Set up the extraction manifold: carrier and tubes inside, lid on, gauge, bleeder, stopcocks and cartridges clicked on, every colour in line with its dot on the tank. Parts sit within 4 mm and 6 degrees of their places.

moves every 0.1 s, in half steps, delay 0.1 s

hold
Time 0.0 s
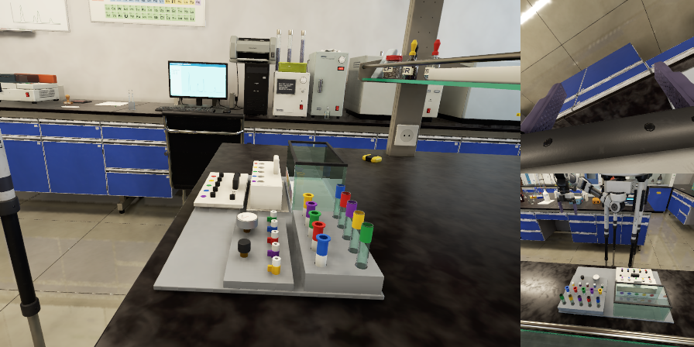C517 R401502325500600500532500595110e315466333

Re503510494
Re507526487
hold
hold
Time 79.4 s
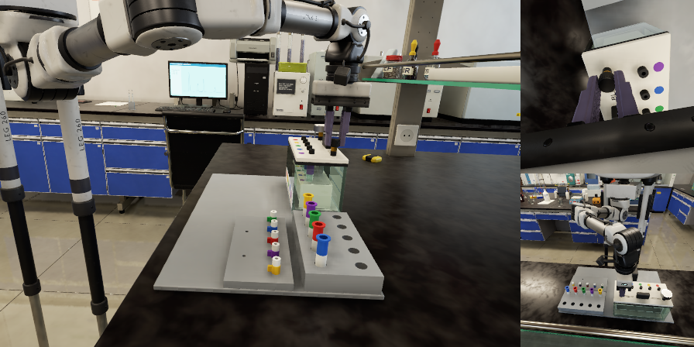C517 R541534419500600500400500502018e467480367

R500502500
hold
hold
R499500499
R499498499
hold
R500496500
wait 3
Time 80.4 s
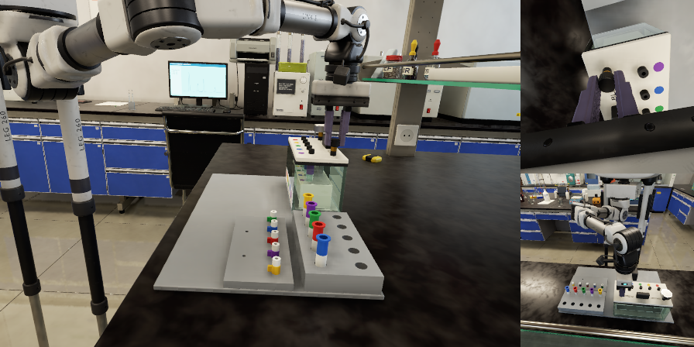C517 R541534419500600500400500502018e467479367

R500500500
R499502501500500500511
hold
hold
R500502500
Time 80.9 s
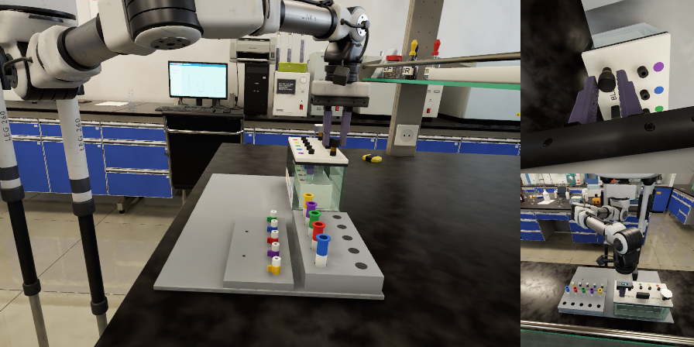C517 R541534419500600500400500502029e467480367

R500498500
R500482500
R498460496
R489448485500498500500e487472493
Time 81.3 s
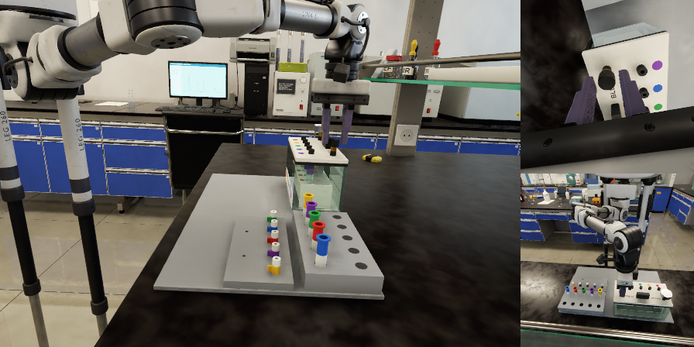C517 R540530419500600500400500502029e467478368

R479450467500494500491e475470477
R461480442500488500500e460488449
R447516424500484500500e446504429
R440546415501482501500e436518419
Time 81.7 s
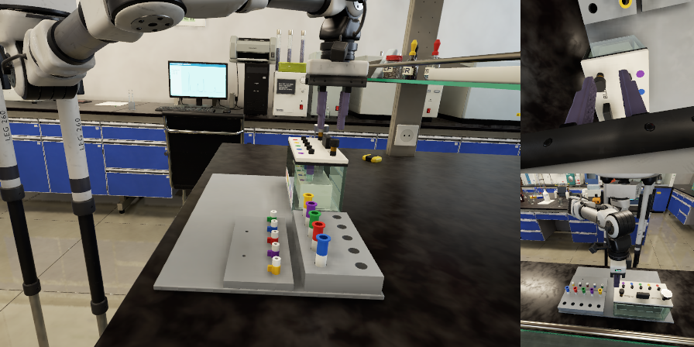C517 R533526409501600500400501495020e459475358

R441556416501480501500e436526425
R444566419499480501500e436534431
R444570422499480501500e438538438
R447574424500480500500e434536442
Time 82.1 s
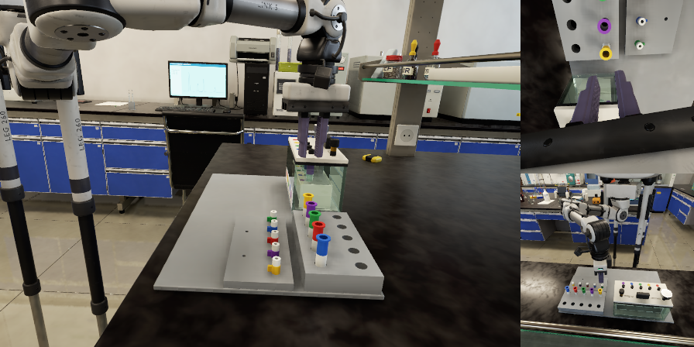C517 R521538393500600500402500481020e446481344

R447576424500480500500e434538448
R450576430500480500500e436536455
R453574436501480501500
R465562449500486500500
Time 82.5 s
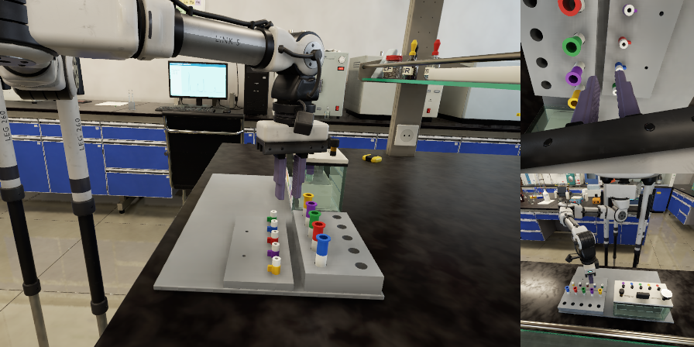C517 R511554378500600500406500467020e432489335

R477546466500492500500
R489524485
hold
hold
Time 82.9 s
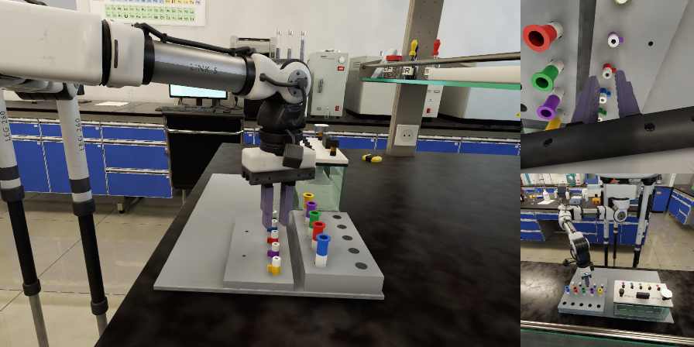C517 R508560374500600501407500464020e428493332

hold
R500514500499500501500
R500528500
R500530500
R500520500
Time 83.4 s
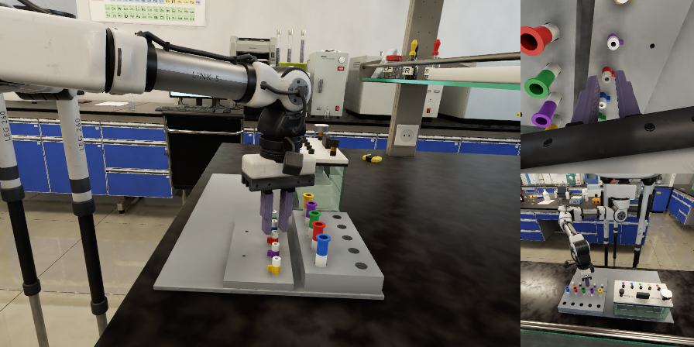C517 R508564374499600500407499464020e429495332

R500510500
hold
hold
R500500500500500500480
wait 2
